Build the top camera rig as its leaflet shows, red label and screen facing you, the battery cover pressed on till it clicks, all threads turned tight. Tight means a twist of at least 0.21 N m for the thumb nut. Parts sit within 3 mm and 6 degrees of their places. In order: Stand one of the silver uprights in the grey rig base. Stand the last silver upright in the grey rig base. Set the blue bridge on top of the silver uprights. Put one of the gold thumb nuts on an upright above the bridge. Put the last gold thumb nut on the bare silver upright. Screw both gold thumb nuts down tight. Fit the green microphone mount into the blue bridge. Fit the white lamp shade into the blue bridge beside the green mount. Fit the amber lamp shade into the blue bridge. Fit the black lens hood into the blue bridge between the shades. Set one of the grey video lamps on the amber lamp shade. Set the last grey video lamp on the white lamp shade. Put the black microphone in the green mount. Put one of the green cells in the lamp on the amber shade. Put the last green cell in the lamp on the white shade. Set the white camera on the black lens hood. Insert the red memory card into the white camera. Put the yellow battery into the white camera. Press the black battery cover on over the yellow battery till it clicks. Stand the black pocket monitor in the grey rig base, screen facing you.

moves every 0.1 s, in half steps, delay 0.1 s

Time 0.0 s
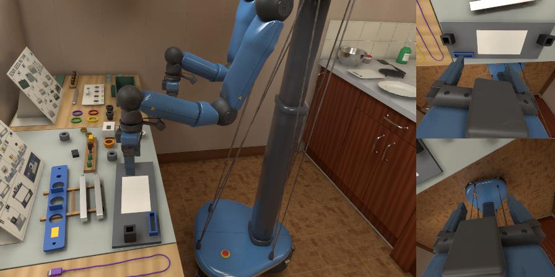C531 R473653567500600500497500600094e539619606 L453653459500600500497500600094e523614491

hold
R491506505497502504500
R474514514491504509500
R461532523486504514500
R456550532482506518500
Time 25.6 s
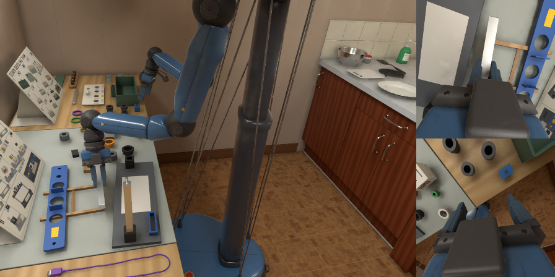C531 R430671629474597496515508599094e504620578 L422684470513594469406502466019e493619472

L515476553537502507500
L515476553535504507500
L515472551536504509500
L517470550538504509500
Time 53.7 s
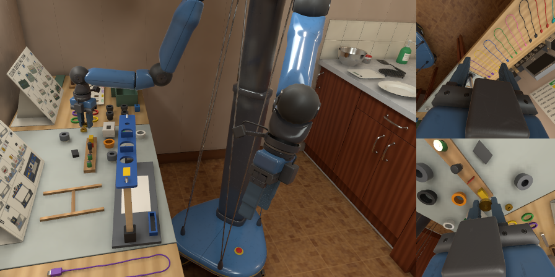C531 R382674551499600503402498520027e461615566 L534611370477594476441467426067e566590454

R537454410500506500500
R539456410500504498500
R540458408
R538462406
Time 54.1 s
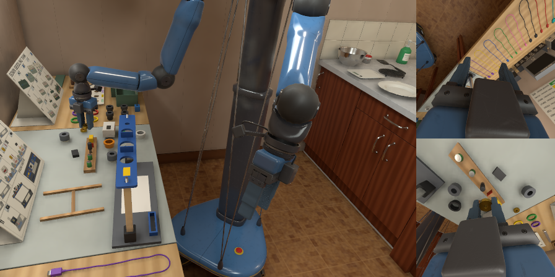C531 R391663529499600503403498524027e464615559 L534611370477594476441467426067e566590454

R536464405
R534466405
R536468405
R534470403
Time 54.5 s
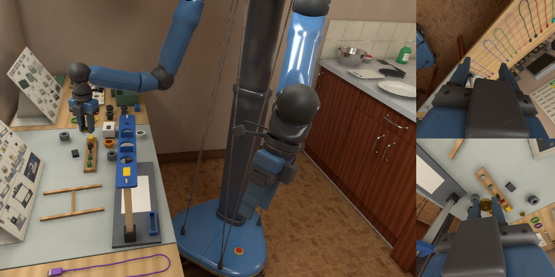C531 R399656508499600503403498524027e463613551 L534611370477594476441467426067e566590454

R534470403
R536472405498502498500
R538472404
R538472406
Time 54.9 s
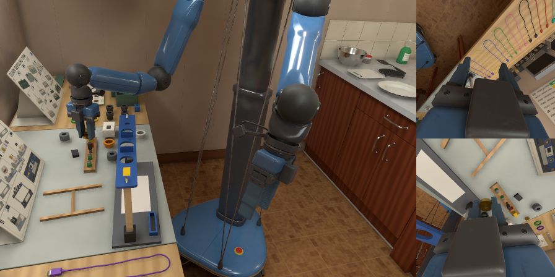C531 R407650487500600503403499525027e461609540 L534611370477594476441467426067e566590454

R540472408
R544472407498502500500
R547470409
R551470413498502500500
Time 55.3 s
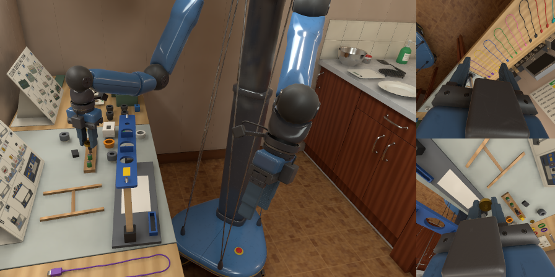C531 R416644466500600503403499525027e461602527 L534611370477594476441467426067e566590454

R555470414
R558470416498502498500
R562470419
R567470423498502500500
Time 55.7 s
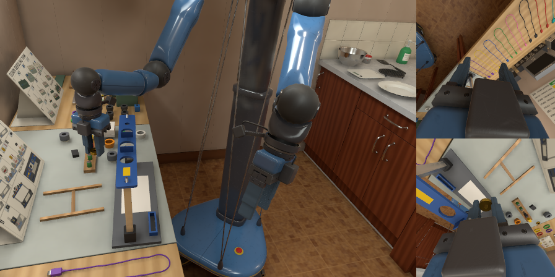C531 R429637447500600502404500527027e464594515 L534611370477594476441467426067e566590454

R569472426498504500500
R572474430
R572476434498502500500
R565482445498502500500
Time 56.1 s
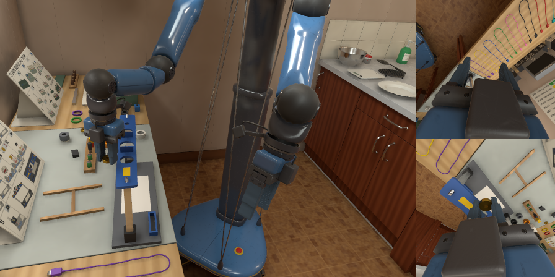C531 R444632431500600501404500529027e470585504 L534611370477594476441467426067e566590454

R557490456498502498500
R543500470498502498500
R526508482
R513508492
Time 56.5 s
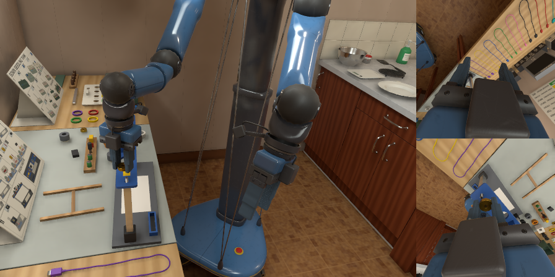C531 R456631422500600500405500530027e474581500 L534611370477594477441467426067e566590454

hold
hold
hold
hold
hold
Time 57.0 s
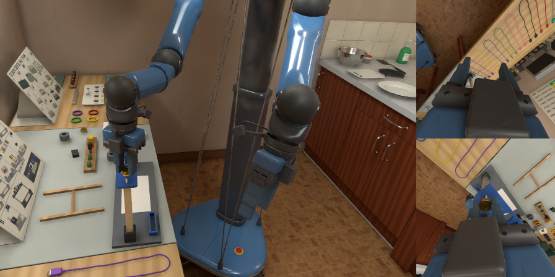C531 R456632422500600500405500530027e474580499 L534611370477594476441467426067e566590454

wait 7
R498510500
R494520501
R496518503
R498512500498500500500
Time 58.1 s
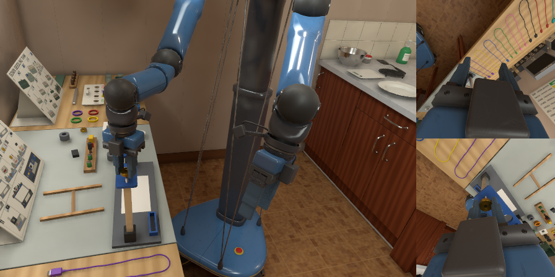C531 R456634422500600500405500530027e473581500 L534611370477594476441467426067e566590454

R500512500
R500512502
hold
R500512502
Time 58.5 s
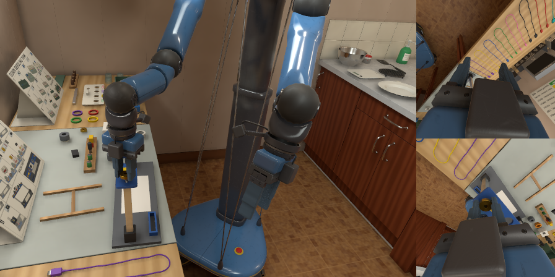C531 R456636422500600499405501530027e474581500 L534610370477594476441467426067e566590454

hold
hold
hold
R500504502
R500496502
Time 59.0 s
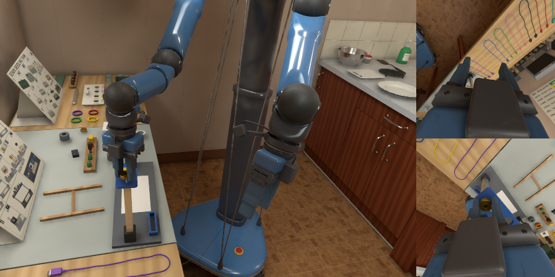C531 R456636422500600499405501530027e474581500 L534611370477594476441467426067e566590454

R500488500
R500482500
R500486502
hold
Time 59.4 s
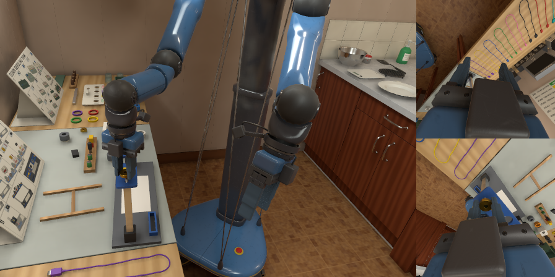C531 R456633422500600499405501530027e474581500 L534611370477594477441467426067e566590453

hold
R500498500
hold
hold
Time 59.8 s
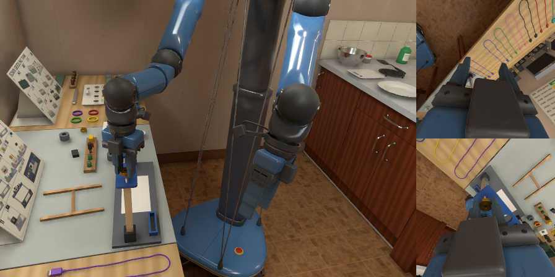C531 R456633422500600499405501530027e474581500 L534611370477594476441467426067e566590454

hold
hold
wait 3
R502504500
R502510500500500502500
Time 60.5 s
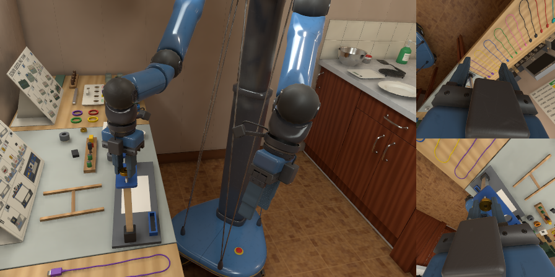C531 R456633422500600499405501530027e474581500 L534611370477594476441467426067e566590454

R502512500
R500510502
R500510502
R500512502
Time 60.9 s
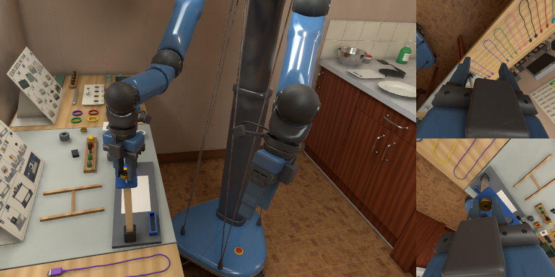C531 R456635422499600500405500530027e474581500 L534611370477594477441467426067e566590454

hold
hold
hold
R500504500
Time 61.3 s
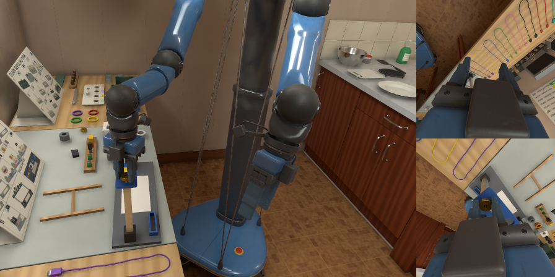C531 R456637422499600499405500530027e474582500 L534611370477594477441467426067e566590454

R500508500
hold
hold
R498502500500500500511
hold
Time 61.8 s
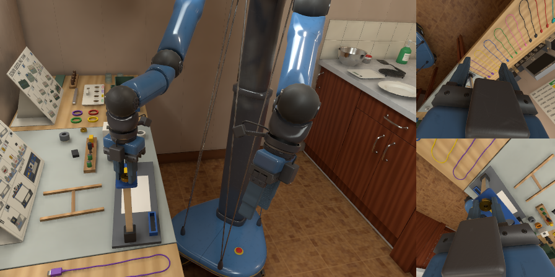C531 R456638422500600500405500530027e474581500 L534611370477594476441467426067e566590454

hold
hold
R500502500
hold
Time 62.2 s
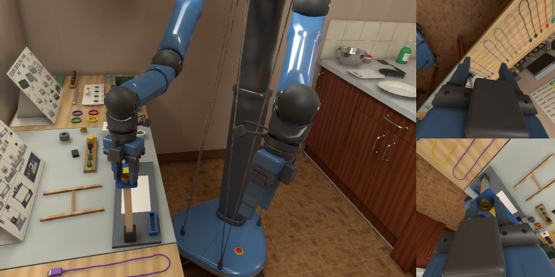C531 R456638422500600500405500530038e474581500 L534611370477594477441467426067e566590454

hold
hold
hold
R495462505
R483434512500502500500
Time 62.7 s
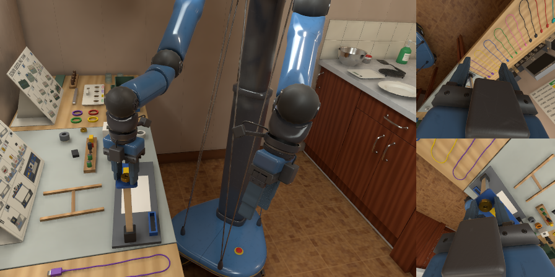C531 R456638422500600500405500530038e474581500 L534611370477594476441467426067e566590454

R454452536500504500500
R429488562500506500509
R419512575500508500500
R421524577502508502500
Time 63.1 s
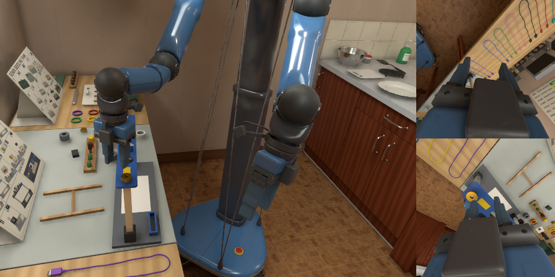C531 R445630431499600499406500534038e468589508 L534611370477594477441467426067e566590453

R428530580502508502500
R432532581500508500500
R438534585500508500500
R445534588502510502500
